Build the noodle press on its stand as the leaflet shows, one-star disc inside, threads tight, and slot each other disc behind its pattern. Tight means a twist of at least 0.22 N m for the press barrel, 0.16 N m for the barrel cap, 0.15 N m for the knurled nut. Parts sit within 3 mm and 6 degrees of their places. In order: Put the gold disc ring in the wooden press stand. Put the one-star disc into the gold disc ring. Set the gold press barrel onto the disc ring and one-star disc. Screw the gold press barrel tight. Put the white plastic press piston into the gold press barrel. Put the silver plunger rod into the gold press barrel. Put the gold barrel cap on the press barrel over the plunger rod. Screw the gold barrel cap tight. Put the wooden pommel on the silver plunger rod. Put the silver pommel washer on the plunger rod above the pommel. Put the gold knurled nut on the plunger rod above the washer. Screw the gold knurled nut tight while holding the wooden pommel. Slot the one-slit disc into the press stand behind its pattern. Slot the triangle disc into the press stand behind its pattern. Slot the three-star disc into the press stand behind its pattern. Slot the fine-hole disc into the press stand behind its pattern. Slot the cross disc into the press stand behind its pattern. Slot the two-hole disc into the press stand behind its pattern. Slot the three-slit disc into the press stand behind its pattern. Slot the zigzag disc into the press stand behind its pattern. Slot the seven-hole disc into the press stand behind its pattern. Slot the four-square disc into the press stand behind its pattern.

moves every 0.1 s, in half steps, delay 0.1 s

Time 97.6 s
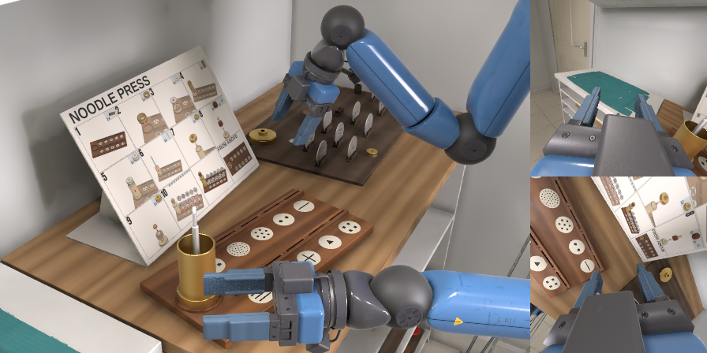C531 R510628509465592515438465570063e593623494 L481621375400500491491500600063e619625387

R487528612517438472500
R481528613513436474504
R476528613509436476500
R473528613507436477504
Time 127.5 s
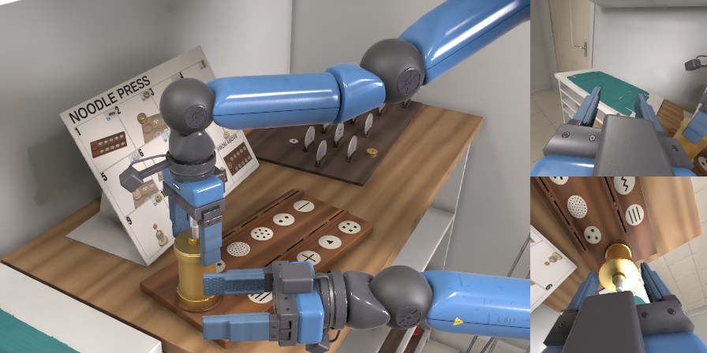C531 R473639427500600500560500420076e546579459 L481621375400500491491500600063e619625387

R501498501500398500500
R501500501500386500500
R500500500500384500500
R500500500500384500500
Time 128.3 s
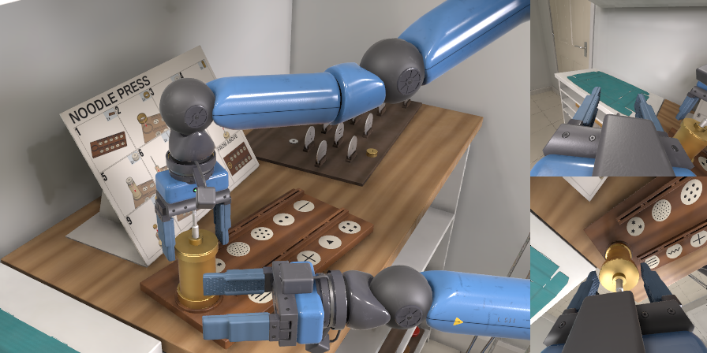C531 R473639427500600500582500558076e546578459 L481621375400500491491500600063e619625387

R501500501500386500500
R501498501500384500500
R500498500500384500500
R500500500500384500500
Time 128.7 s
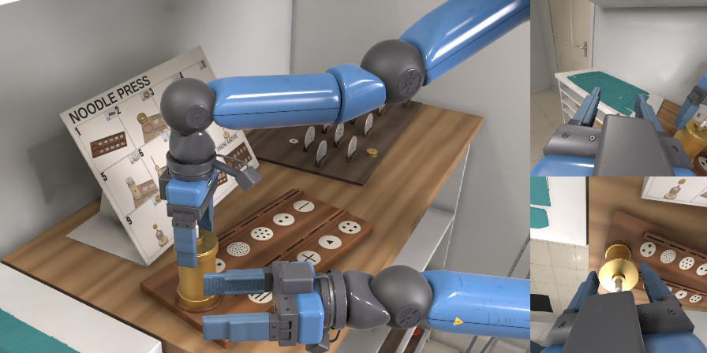C531 R473639428500600500508500600076e546579459 L481621375400500491491500600063e619625387

R500500500500384500500
R500500500500384500500
R500498500500384500500
R503498500500384500500
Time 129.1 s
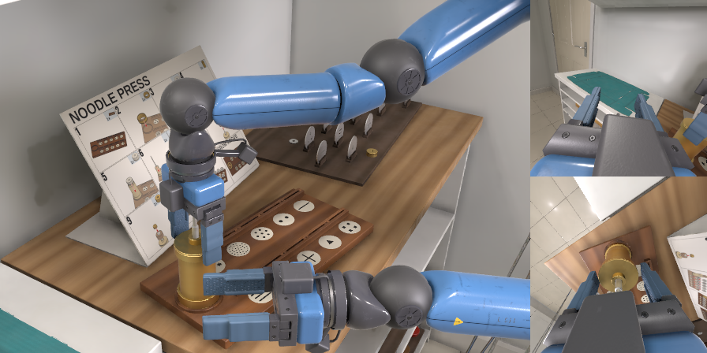C531 R473639427500600500428500569076e546579459 L481621375400500491491500600063e619625387

R503500500500384500500
R500500500500384500500
R500500500500386500500
R500500500501386501500
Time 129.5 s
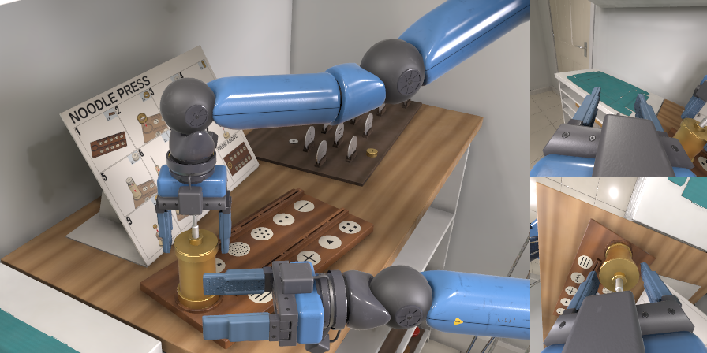C531 R473639427500600500401500488076e546579459 L481621375400500491491500600063e619625387

R500500500501384501500
R500498500500384500500
R500498500500406500478
R500500500500452500500
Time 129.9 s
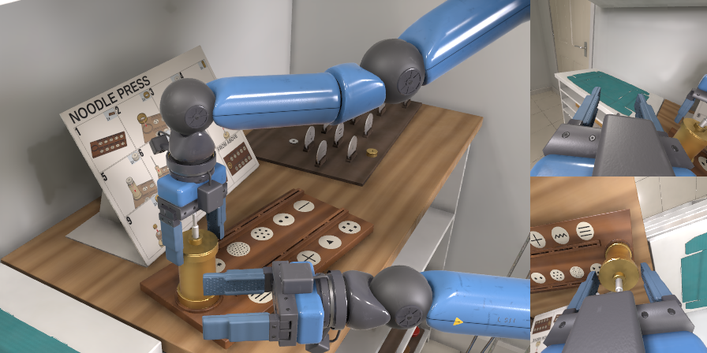C531 R473639427500600500445500416076e546579459 L481621375400500491491500600063e619625387

hold
hold
hold
hold
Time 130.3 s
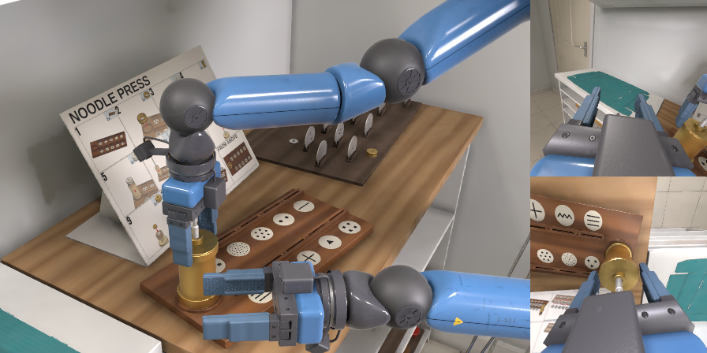C531 R473639427500600500464500407066e546578459 L481621375400500491491500600063e619625387

hold
hold
R500500500500520500500
R500502500500562500500
R500502500500594500500
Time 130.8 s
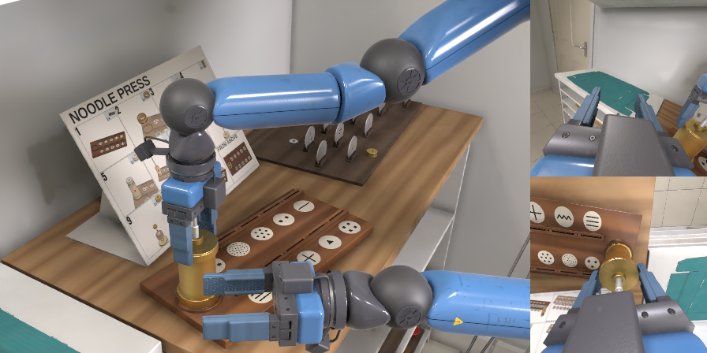C531 R473639427500600500458500409066e546578459 L481621375400500491491500600063e619625387

R500504500500606500500
R500504500500606500500
R500504500500606500500
R500504500500606500500
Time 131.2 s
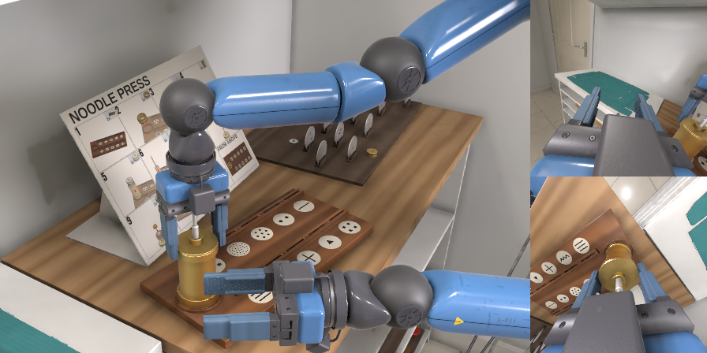C531 R473639428500600500412500453066e546578459 L481621375400500491491500600063e619625387

R500504500500606500500
R500508500500606500500
R500510500500606500500
R500514500500606500500
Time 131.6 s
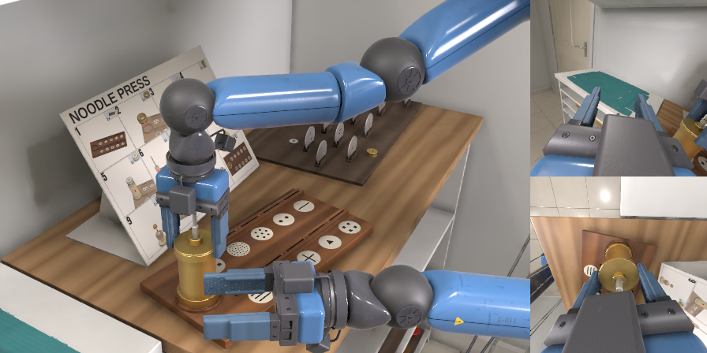C531 R473639428500600500405500532066e546578459 L481621375400500491491500600063e619625387

R500516500500606500500
R500520500500606500500
R499522501500608500500
R499524501501608499500
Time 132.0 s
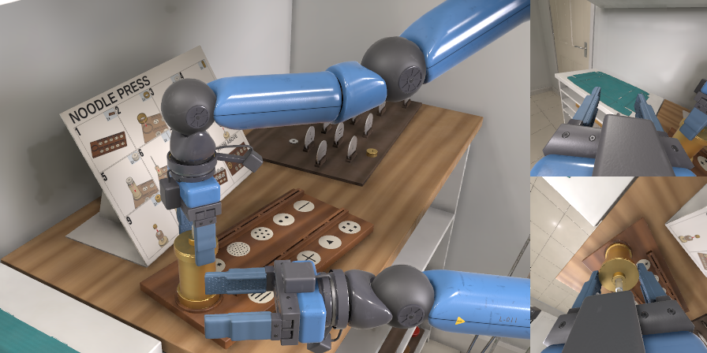C531 R473639427500600500467500594066e546578459 L482620375400499491491500600063e619625387

R499524501500606497500
R500524500499586499500
R500522500500544500500
hold
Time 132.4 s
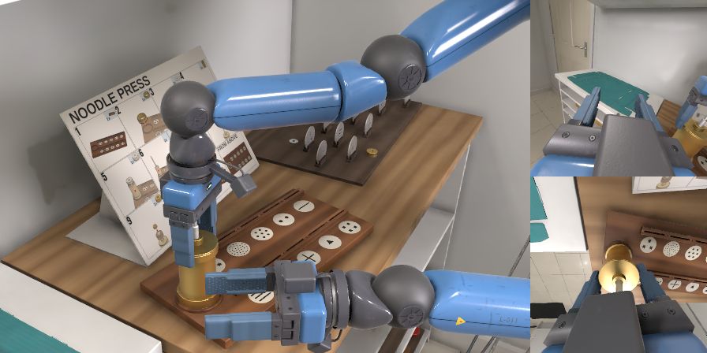C531 R473640427500600500540500592066e546577459 L482620375400499491491500600063e619625387

hold
hold
R500522500499550499500
R500522500499600499500
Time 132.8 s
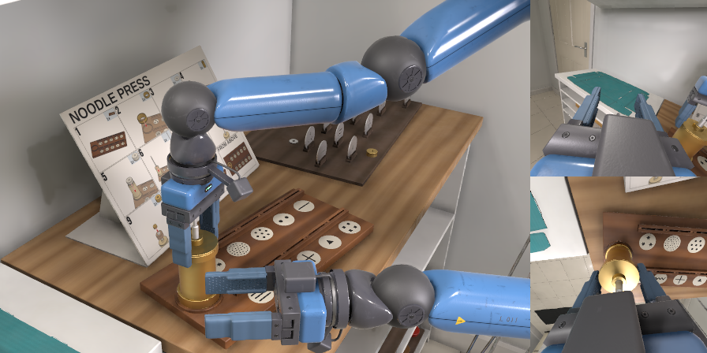C531 R473640427499600500549500587066e546578459 L482620376400499491491500600063e619625387

R500522500499616499500
R501520501500614497500
R500520503500586500500
R500520503500556500500
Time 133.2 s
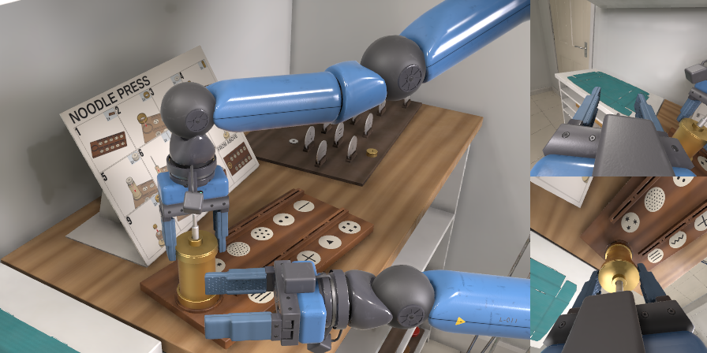C531 R473640427500600500597500523066e546577459 L482620375400499491491500600063e619625387

R500520503500544500500
R500518503500540500500
R500518503501540499500
R500518503501538499500
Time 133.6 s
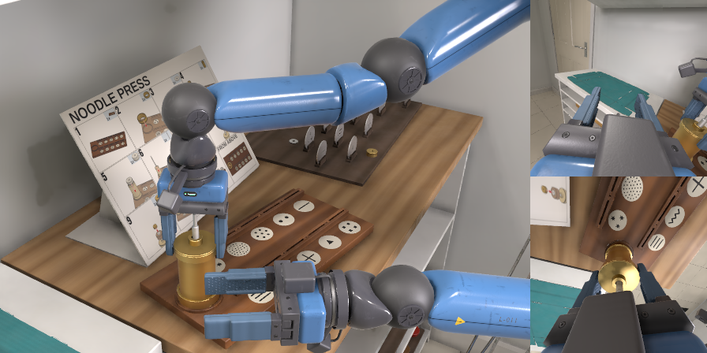C531 R473641427499600500600501494065e546578459 L482620375400500491491500600063e619625387

R501518501501524499500
hold
hold
hold
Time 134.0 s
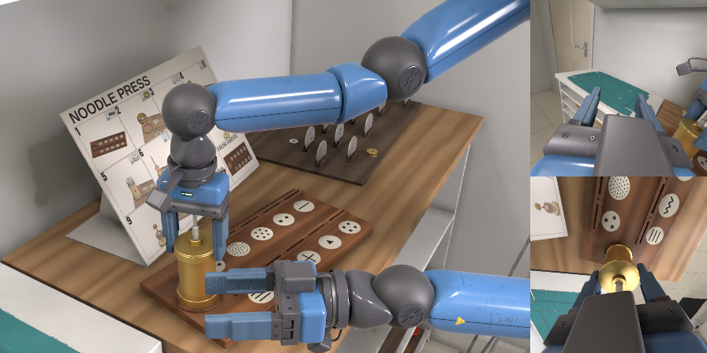C531 R473641427499600500597501477065e546578459 L482620375400499491491500600063e619625387

R500508503
R500500503500500500513
hold
R500498503
